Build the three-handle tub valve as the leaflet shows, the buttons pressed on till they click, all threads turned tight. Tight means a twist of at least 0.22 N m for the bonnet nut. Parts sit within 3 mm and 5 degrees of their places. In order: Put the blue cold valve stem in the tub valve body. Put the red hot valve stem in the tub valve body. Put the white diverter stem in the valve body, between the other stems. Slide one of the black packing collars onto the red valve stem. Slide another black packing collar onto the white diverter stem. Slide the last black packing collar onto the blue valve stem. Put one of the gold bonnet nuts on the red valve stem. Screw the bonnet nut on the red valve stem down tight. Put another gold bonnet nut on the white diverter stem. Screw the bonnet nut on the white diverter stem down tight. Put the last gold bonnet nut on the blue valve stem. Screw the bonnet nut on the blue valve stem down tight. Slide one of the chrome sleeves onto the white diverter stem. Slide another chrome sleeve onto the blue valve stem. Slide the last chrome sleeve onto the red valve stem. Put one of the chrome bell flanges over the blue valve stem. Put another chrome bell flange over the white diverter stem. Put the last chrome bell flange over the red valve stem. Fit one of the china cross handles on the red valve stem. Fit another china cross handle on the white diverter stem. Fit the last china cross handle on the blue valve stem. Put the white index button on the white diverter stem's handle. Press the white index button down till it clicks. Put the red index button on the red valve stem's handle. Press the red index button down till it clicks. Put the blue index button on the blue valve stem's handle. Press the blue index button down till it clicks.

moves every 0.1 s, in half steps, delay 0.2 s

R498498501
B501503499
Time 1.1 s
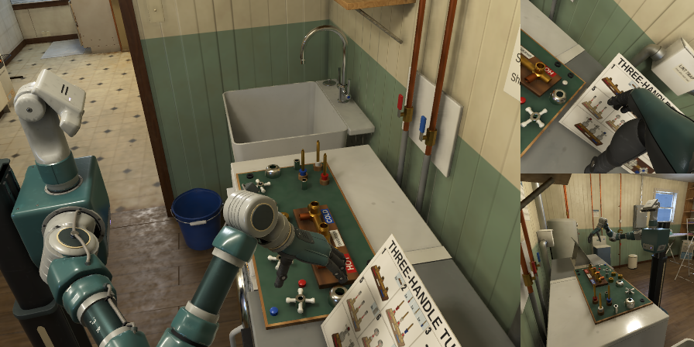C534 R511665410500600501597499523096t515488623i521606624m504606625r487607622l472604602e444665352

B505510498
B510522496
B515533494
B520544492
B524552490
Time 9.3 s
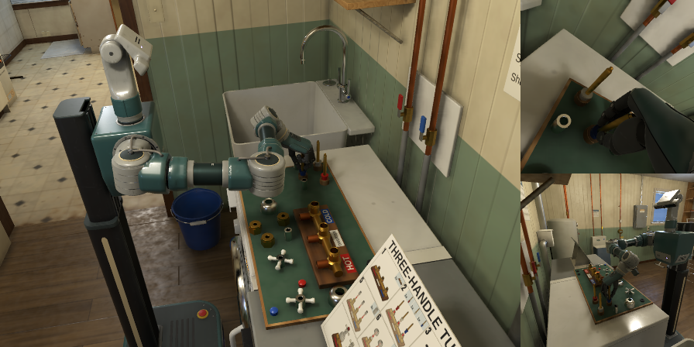C534 R520709580508600500600492500005t515537625i524556626m506557626r490540566l479539560e490662496

Rt501510496i499495497m500496497r500500497l500500497
Rt501516494i498494497m500494496l501500497
R498498502t501514495r500500497
R498492502m500493496r500500497l501501497
R498482502t501513495i498493497r500500497
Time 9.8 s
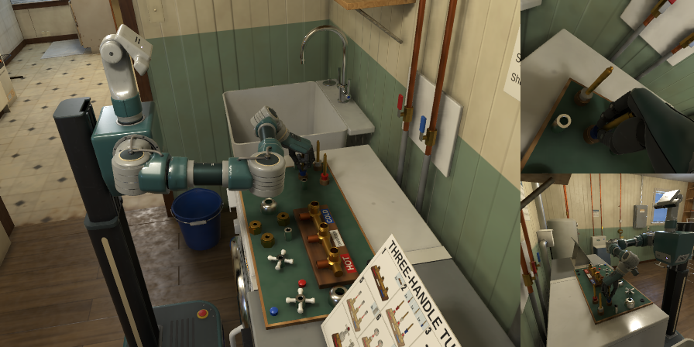C534 R520709580508600500600492500001t516539624i524554626m506556625r490540564l479539557e490662496

R498468502r500500497
R498454502r500500497l500500498e502484502
R499440496e502478498
R501432482m499492497r500501497l500500498
R502430460
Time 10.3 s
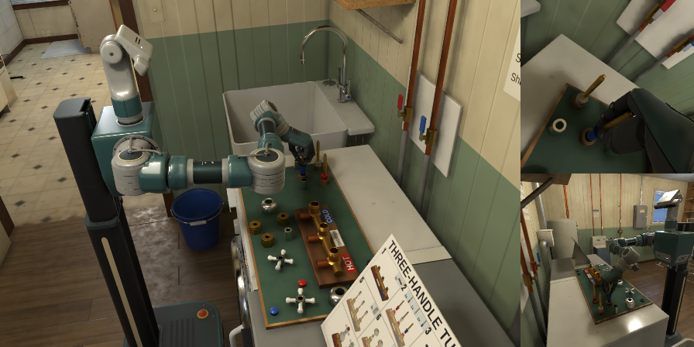C534 R520702580508600500600492499001t516539624i524554625m506556625r490540560l479540554e490659496

R503440430
R504456408r499501499l500501499
R506468394
R506474394
R504480393500498500500r500501499l500501499
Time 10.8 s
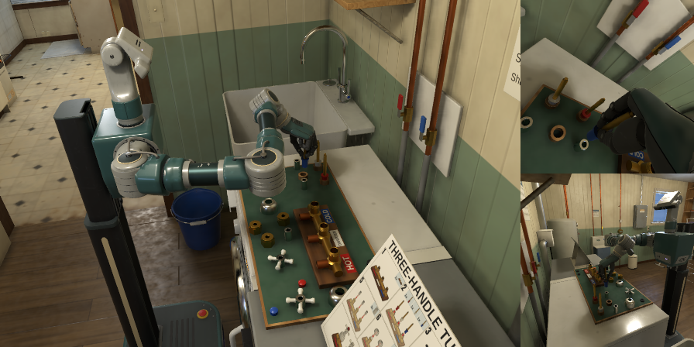C534 R521688565508600500600492500000t516540624i524554625m505555625r490541557l479540552e490652484

R504482393
R507484392
R506488394
R505492400
R503494412
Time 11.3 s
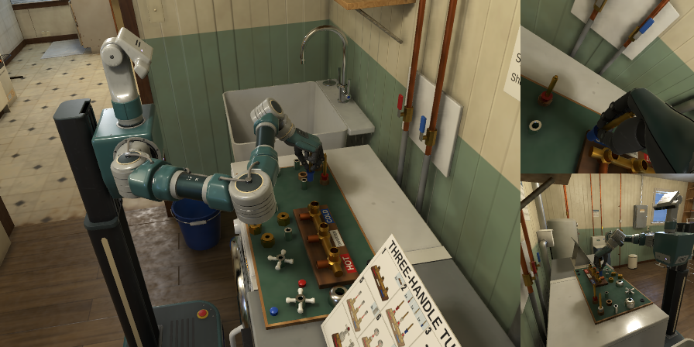C534 R523684538508600500600492501000t516540624i524554625m505555625r490542556l478542551e483651458

R503494430
R501496454
R499498478
hold
hold
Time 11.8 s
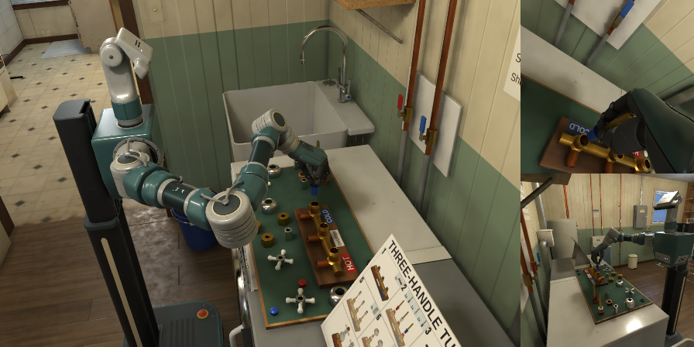C534 R524683519508600500600492501000t516540624i524554625m505555625r490542556l478542551e472651440

hold
hold
hold
R495498503
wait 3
R495510503500498498500
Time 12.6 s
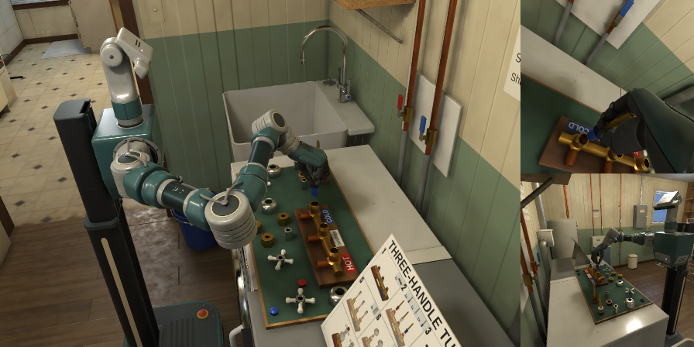C534 R524683519508600500600492500000t516540624i524554625m505555625r490542556l478542551e472651440

R493522505501498494500
R493532503
R495532503
R498534502
R498534502
R498532502
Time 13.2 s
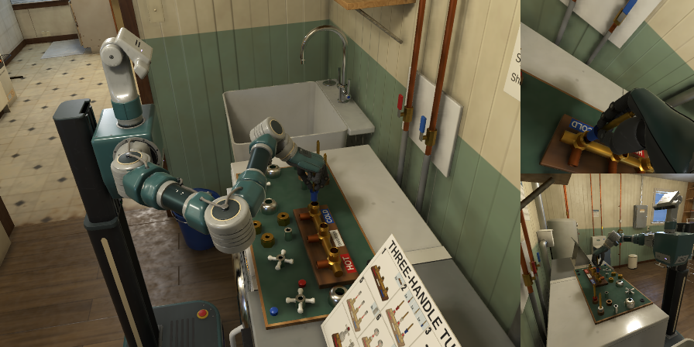C534 R524688519511599501599489501000t516540624i524554625m505555625r490542556l478542551e471654439

R498530502
R498524502
R498518502
R496510501
hold
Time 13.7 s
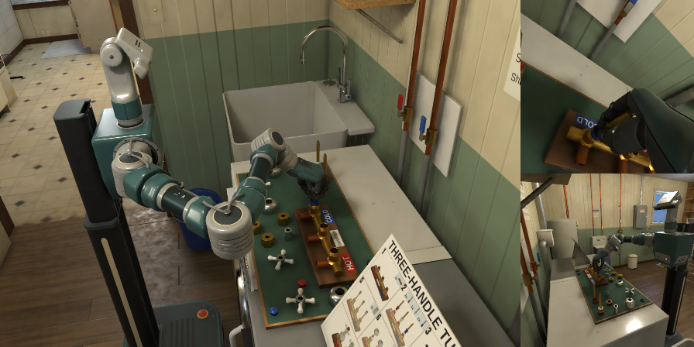C534 R524696519511599500599489501000t516540624i524554625m505555625r490542556l478542551e471658438

Rt500512496m500492496r500501500
R497498504
hold
Rt500506498i499497499m500496498
Rt501500500i500501500m500500501r500499500
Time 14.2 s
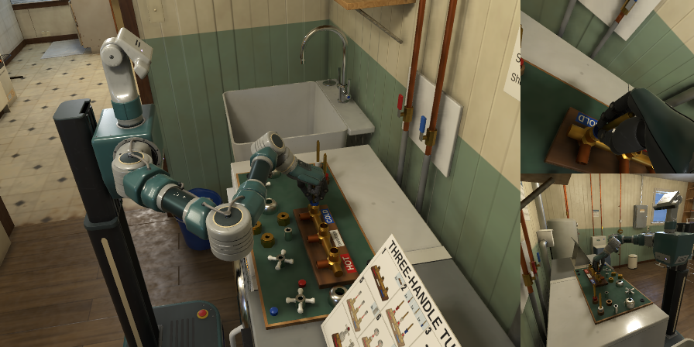C534 R524698519511599501599489501000t515539624i524554625m505555625r490543556l478542551e470658438

Rt500499500m500501500
Rt500499500i500502500m500502500
Rt500498500i500502500m500502500
Rt500497500i500503500m500503500
Rt500493500i500508500m500507499r500500503l500499503
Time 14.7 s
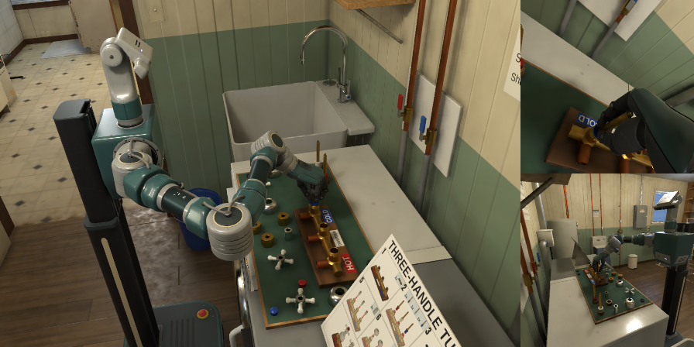C534 R524698519511599501599489501004t515538624i524556626m505557626r490542556l478542551e470658438

Rm501507499r500499504
Ri500505500m501506499r500497505l501498506
Rm501501500r500499506
R498488500t500495500i500503500m500502500l500500503
R498470502r500501503l500500502
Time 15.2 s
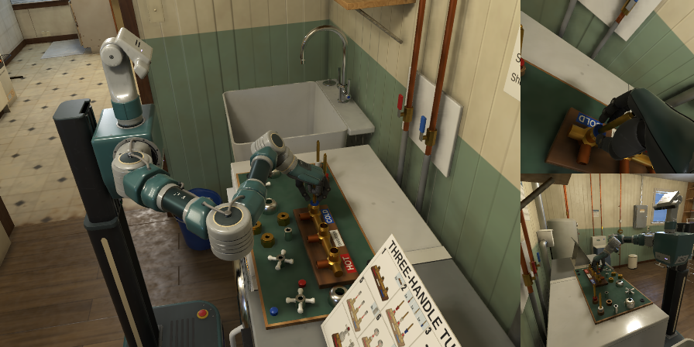C534 R524698520511599501599489501019t515531624i524564626m506565625r490541560l478540554e470658438

R500446502r500500502l500500502
R499426504
R498408502r500500501
R498392502
R500394510500502500500
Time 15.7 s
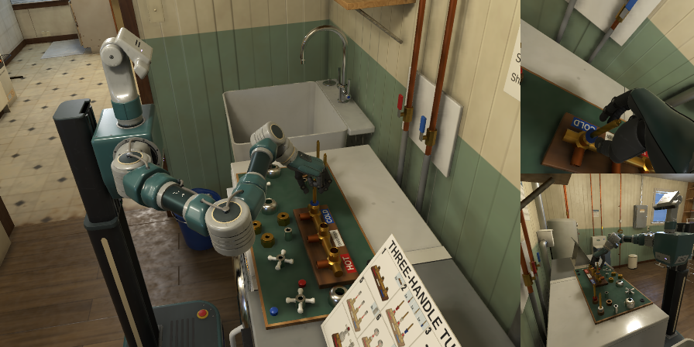C534 R524688519511599501599489501026t515526624i524567626m506567625r490540565l478540559e471655439

R505408523500504500500
R509442546500506502500
R517482573500508502500
R522516592500510502500
R523534599498510500500
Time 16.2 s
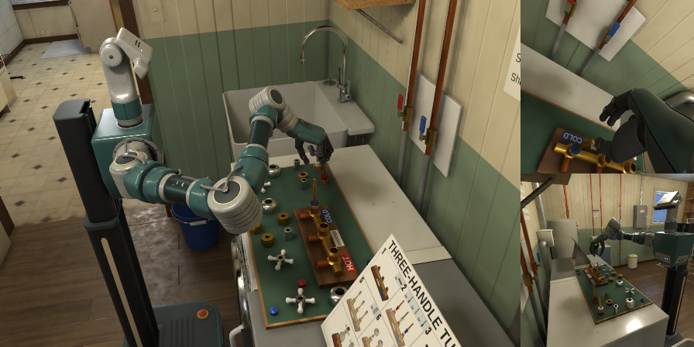C534 R525666523510599501599490499026t515526624i524567626m506567625r490540566l478540559e475644445

R522542594500510500500
R521546590500510500500
R521548588500510500500
R521550588500510500500
R519546588500510500500
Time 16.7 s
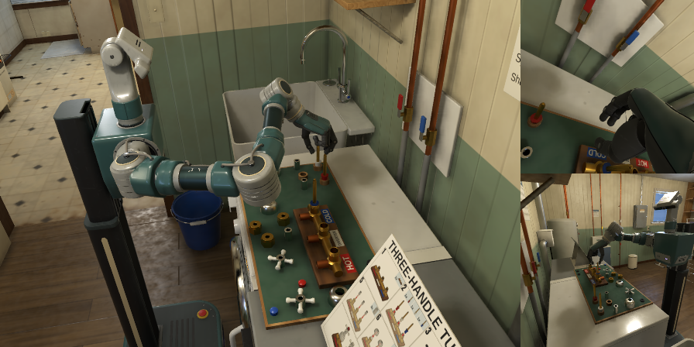C534 R531673546508600500599492490026t515526624i524567626m506567625r490540566l478540559e486645468

R519542586500510500500
R517532575500508498500
R513524561500506498500
R506512537502504500500
R502506516
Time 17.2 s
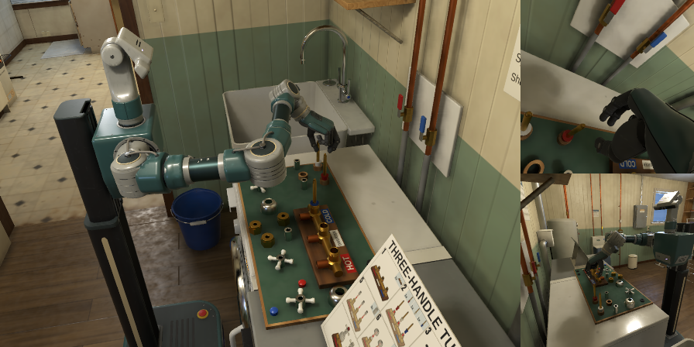C534 R536685567508600498598492482026t515526624i524567626m506567625r490540566l478540559e490648490

R499500504
hold
hold
R498518502498500498500
R500538500t500503500i500497500m500498500
